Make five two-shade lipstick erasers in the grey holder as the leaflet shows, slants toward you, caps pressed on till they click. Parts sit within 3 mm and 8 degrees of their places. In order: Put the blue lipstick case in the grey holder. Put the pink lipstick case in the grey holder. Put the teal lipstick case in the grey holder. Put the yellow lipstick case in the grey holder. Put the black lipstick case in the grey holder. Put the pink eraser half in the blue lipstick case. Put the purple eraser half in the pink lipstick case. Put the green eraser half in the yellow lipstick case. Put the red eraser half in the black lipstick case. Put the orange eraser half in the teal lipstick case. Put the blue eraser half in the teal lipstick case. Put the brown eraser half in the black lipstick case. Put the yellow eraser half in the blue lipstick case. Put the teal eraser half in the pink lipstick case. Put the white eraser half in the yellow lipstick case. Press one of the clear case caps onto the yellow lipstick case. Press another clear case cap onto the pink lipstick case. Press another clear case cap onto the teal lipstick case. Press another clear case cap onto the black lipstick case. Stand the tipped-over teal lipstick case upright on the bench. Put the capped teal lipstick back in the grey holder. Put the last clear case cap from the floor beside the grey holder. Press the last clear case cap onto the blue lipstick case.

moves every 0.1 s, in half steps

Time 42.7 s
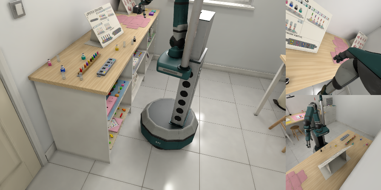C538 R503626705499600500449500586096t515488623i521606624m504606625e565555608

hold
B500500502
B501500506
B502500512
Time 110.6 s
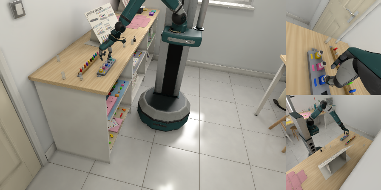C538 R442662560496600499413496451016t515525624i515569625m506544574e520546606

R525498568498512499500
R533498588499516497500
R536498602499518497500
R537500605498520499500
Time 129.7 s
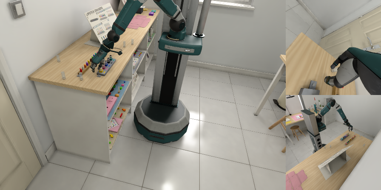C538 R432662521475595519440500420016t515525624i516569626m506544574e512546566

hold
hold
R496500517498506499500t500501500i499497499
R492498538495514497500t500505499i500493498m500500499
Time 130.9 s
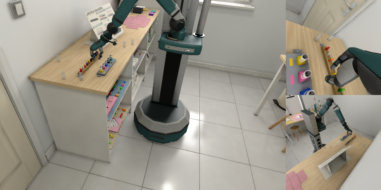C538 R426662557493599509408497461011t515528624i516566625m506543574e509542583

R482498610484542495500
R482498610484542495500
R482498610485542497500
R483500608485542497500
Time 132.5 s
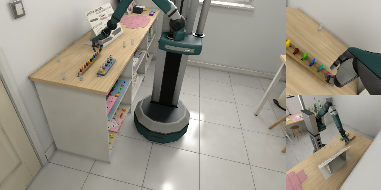C538 R419670602497599488403500523011t515528624i516566625m506544574e502548601

R500518500
hold
hold
Rt500505500i500495500
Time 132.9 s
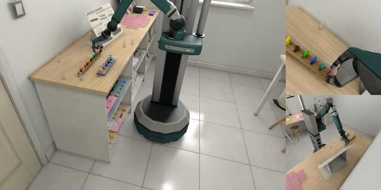C538 R419672602497599488403500523011t515528624i516566625m506544574e501549602

hold
Ri500495500
Rt500504500i500495500
Rt500504500i500495500
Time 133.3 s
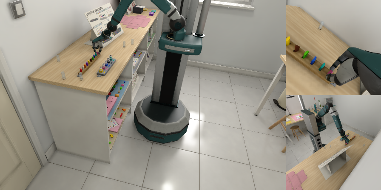C538 R419672602497599488403500523003t515533624i516560626m506543574e501549602

Ri501495500
Rt500502499i500497499
Rt501503498i501496498m500500497
R500498500t501506498i501494498
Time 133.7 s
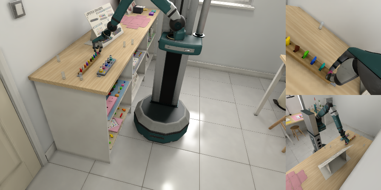C538 R419672602497599488403500523002t515533624i516558625m506544573e501549602

R500488500m500500497
R501474498t500506499m500500497
R501460498
R500450500
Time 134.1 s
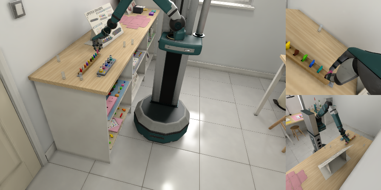C538 R419666602497599488403500523002t515534624i516558626m506544569e504546601

R499450502
R500456500
R500474500
hold
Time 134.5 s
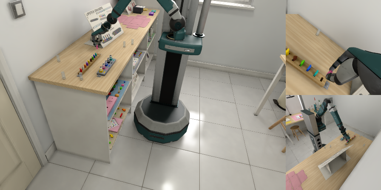C538 R419658602497599488403500523002t515534624i516558626m506544569e509541601

hold
hold
B501500500
B507500500
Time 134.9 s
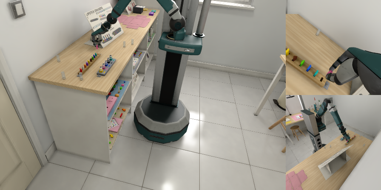C538 R419658602497599488403500523002t515534624i516558626m506544569e509541601

B519500500
B533500500
B546500499
B555500499
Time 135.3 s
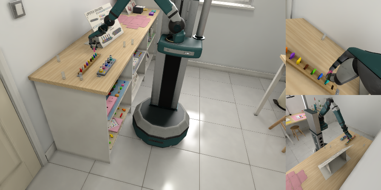C538 R415658587497599488403500523002t515534624i516558626m506544569e506541589

B560500499
B562500500
B562500499
B557500499
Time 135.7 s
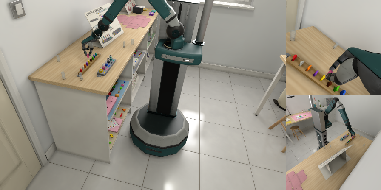C538 R409658562497599488403500524002t515534624i516558626m506544569e500541564

B549500499
B538500500
B526500500
B512500500
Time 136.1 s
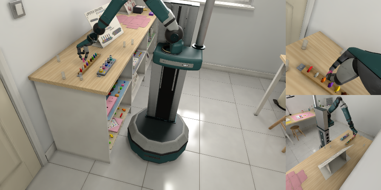C538 R406658548497599488403500524002t515534624i516558626m506544569e496541547

hold
hold
hold
hold
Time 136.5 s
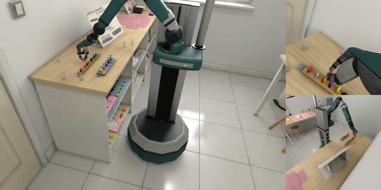C538 R406658548497599488403500524002t515534624i516558626m506544569e495541547

hold
hold
R506500499511482490500
R512500500523464479500t501505499m500500499
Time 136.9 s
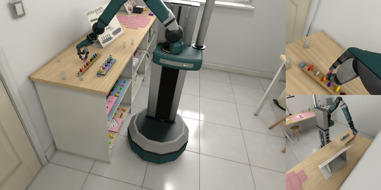C538 R407658548502600494401503515002t515534624i516558626m506544569e495541547

R518500502529450474500
R521500501531442470500
R522500500530438469500
R523500501525438469500
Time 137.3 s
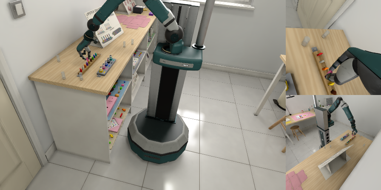C538 R412659550520596520406525477002t515534624i516558626m506544568e494542546

R525500502522436469500
R526500500520432470500
R526502500517432470500
R527502503512432470500
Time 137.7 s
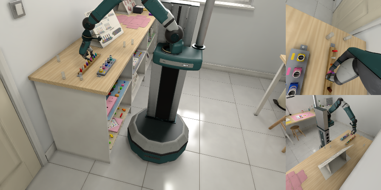C538 R417658551524586545435548442002t515534624i516558626m506544568e492545545

R527502506510432470500
R529502507507430471500
R530500505502430471500
R532498506499430468500
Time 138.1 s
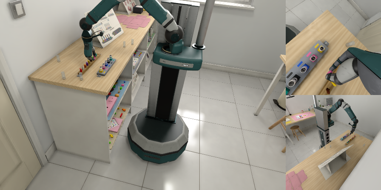C538 R423658553514580559483560422002t515534624i516558626m506544568e489547544

R531500508496432469500
R531500511491432470500
R530498512488432471500
R531496511483432470500
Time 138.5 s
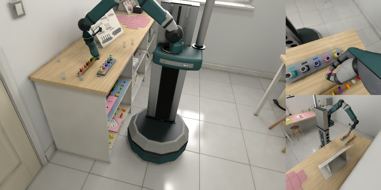C538 R430658555502582557536553423002t515534624i516558626m506544568e488549544

R531498511479434470500
R530498512475436469500
R529496514472438470500
R528496516467440469500
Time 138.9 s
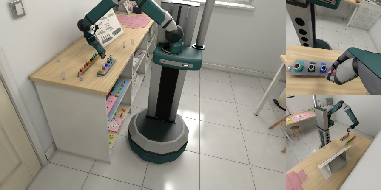C538 R436658558497592540578527443002t515534624i516558626m506544568e486551546

R526496515462442471500
R525500514461448472500
R520508510466460478500
R515516507475472484500
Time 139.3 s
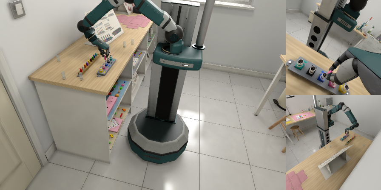C538 R441658560504599517595502468002t515534624i516558626m506544568e483555549

R506512502487486491500
R503506499
hold
hold
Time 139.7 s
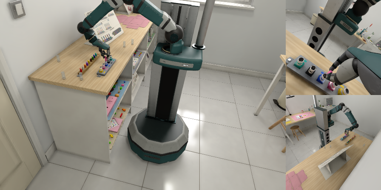C538 R442660560507599511596496474002t515534624i516558626m506544568e481558550

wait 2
R499500502499500502500
R499502502498498503500
R499504502498498503500
R499508502499498502500
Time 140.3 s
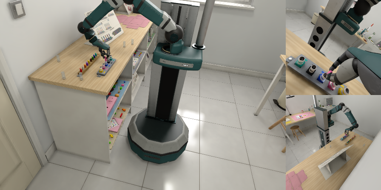C538 R441660560505599510597498475002t515534624i516558626m506544568e482557550

R500510500
R498510499
R499510497
R500512500
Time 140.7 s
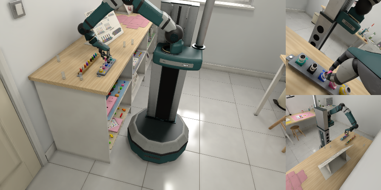C538 R441663560505599510597498475002t515534624i516558626m506544568e481558550

R502512501
R500510500
R500508500
hold
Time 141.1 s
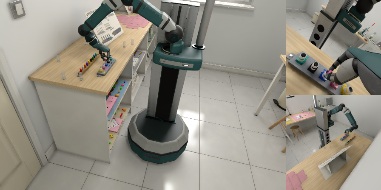C538 R441665560505599510597498475002t515534624i516558626m506544568e480560550

hold
hold
Rt501503499i500498499
Rt499500500i500499500
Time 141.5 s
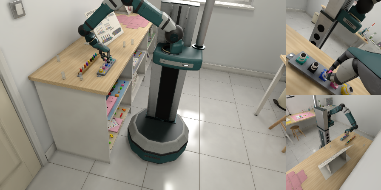C538 R441665560505599510597498475002t516534624i516558626m506544568e480559550

Rt500498500i500502500
Rt500496500i500504500
Rt500493500i499508500m500500502
Ri499507500
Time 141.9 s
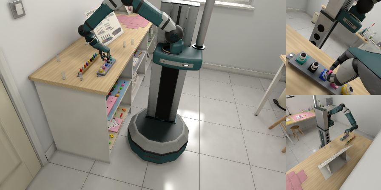C538 R441665560505599510597498475008t515530624i516562626m506544569e480560550

Rt500498500i499504500m500500502
Rm500500502
Rm500500502
R500498500m500500502
R500486500m500500502
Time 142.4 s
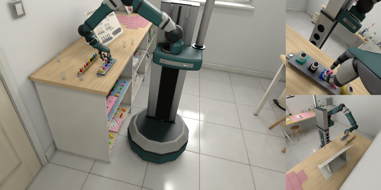C538 R441665560505599510597498475012t515528624i515566626m507544572e480560550

R500466500m500500502
R497456498510512507500
R487460494528530516500
R478474490538546522500
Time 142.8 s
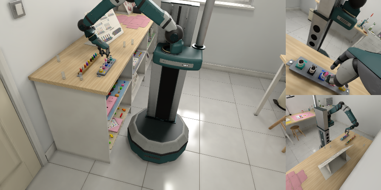C538 R439656560500597522592509462012t515528624i515566626m507544574e484554549

R476490489540556526500
R472500492538562529500
R471502493535566530500
R472502496530568531500
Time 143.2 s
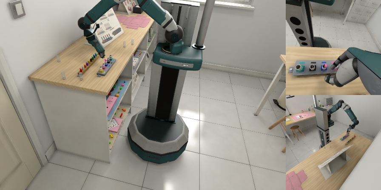C538 R434656559497589546566536435012t515528624i515566626m507544574e487550546

R472502496525568531500
R472502496521570530500
R471502498517572530500
R469500499511572531500
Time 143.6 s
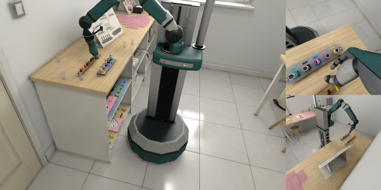C538 R427656558508580560510559420012t515528624i515566626m507544574e489548546

R471500500508572532500
R471500500504572531500
R471498500499572531500
R470498502497572531500
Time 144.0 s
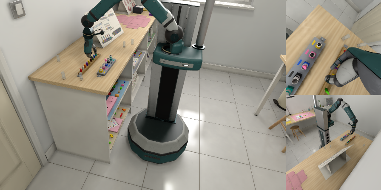C538 R421656558521582553455556431012t515528624i515566626m507544574e491545546

R472498503492574531500
R475498503489572531500
R475496503487572532500
R476496504484570532500
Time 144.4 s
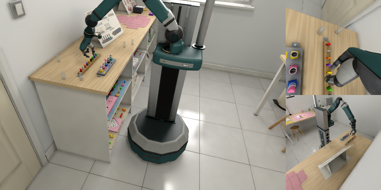C538 R416656558525591533415537462012t515528624i515566626m507544574e494543548

R476496504478568534500
R479498503476568534500
R481498504473566535500
R482508505472560532500
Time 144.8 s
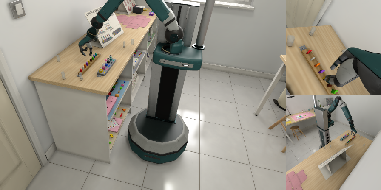C538 R411656558511599505401510504012t515528624i515566626m507544574e497540549

R485526505472552529500
R488542504479536522500
R496548502489518510500
R500538500
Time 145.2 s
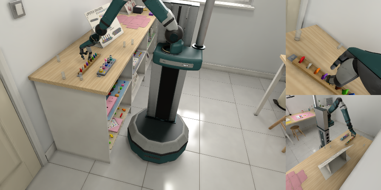C538 R408664558498600491403501526012t515528624i515566626m507544574e494543550

R500518500
hold
hold
hold
R502514501502498501500
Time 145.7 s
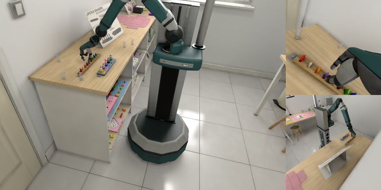C538 R408665558498600491403500525012t515528624i515566626m507544574e493544551

R503528499
R501532498
R500528500
R500516500
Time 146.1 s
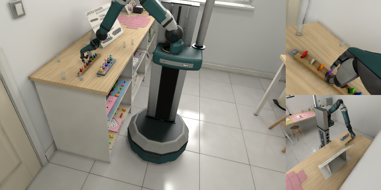C538 R408671558498600492403500525012t515528624i515566626m507544574e489548551

hold
R500500500
Rt500505500i501494500
hold
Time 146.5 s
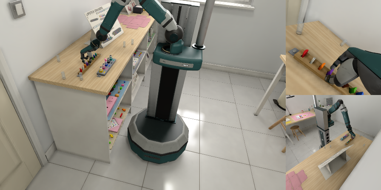C538 R408672558498600492403500525008t515530625i515564626m507544574e489548551

Rt500505500i501494500
Rt500505500i501494500
Rt499505500i500494500
Rt500501499i500498499
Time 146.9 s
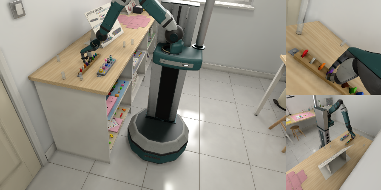C538 R408672558498600492403500525002t515534625i516559626m507544574e489548551

Rt500504498i500495498m500500499
Rm500500497
Rt501506499i501494499
R500490500m500500497
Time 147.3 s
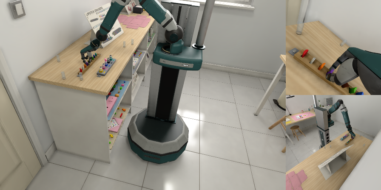C538 R408672558498600492403500525002t515534624i516558626m507544571e489548551

R500478500
R502466501m500500498
R502458501
R500444500
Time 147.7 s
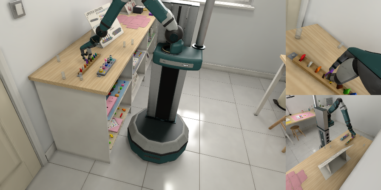C538 R408664558498600492403500525002t515534625i516558626m507544569e493544551

R501434498
R501440498
R500458500
R497478501
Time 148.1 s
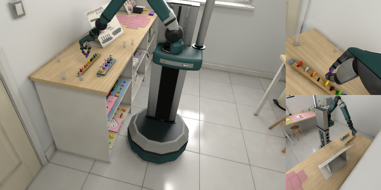C538 R408653558498600492403500525002t515534625i516558626m507544569e499538550

hold
hold
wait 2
R523500494
R546498487499500502500
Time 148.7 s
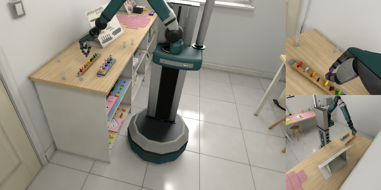C538 R410653557498600492403500525002t515534625i516558626m507544569e501537549

R575496480
R596498474498500503500
R601498472498500503500
R596500474499498502500
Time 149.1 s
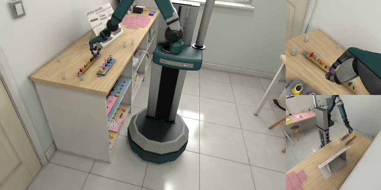C538 R428652553495599491403497525002t515534625i516558626m507544569e512530547

R570514481499498502500
R539526487
R516536494
R507534497
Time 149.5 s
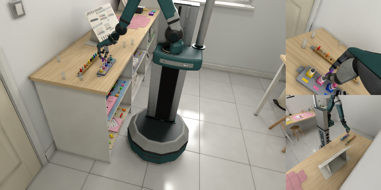C538 R438656550494599491403496524002t515534625i516558626m507544569e514529547

R501520498
R500508500
hold
hold
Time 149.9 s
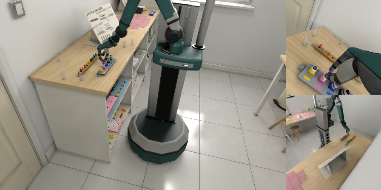C538 R439660550494599491403497524002t515534625i516558626m507544569e511531547

hold
R498500499501498498500
R498502499503496499500
R500506500
R500510500
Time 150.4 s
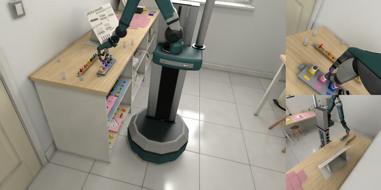C538 R438660550495600492403497522002t515534625i516558626m507544569e511531547

R500512500
R498512499
R498510499
R500510500
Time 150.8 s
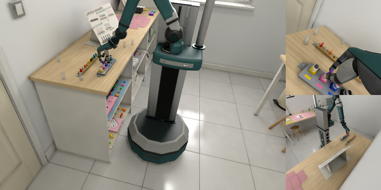C538 R438663549495600492403497522002t515534625i516558626m507544569e508532547

R502512501
R502512501
hold
hold
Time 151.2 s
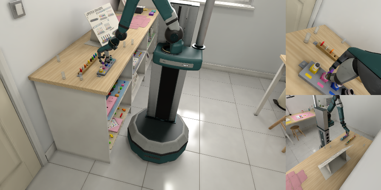C538 R438665550495600492403497522002t515534625i516558626m507544569e506533547

hold
Rt500504499i500496499m500500499
Rt500501500i500499500
Rt500499500i500501500m500500501
Rt500497500i500503500m500500501
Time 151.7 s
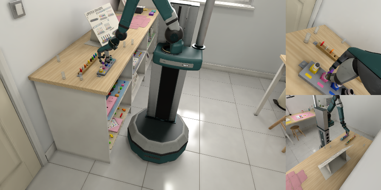C538 R438665550495600492403497522002t515533625i516558626m507544568e506533547

Rt500495500i500505500
Rt500492500i499509499m500500502
Rt500496500i499506499
Rm500499503
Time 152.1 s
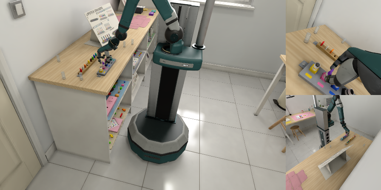C538 R439665550495600492403497522013t515527625i515566626m507544571e506533547

Rm500500502
Rt500501500m499500502
Rm499500502
Ri500499500
R500496500m500500501
R500478500
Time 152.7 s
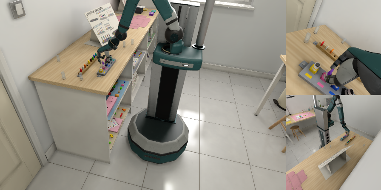C538 R438665550495600492403497522012t515528625i515566625m506543574e507533547

R494460506
R476456530504502498500
R454464556508502495500
R438482574509502497500
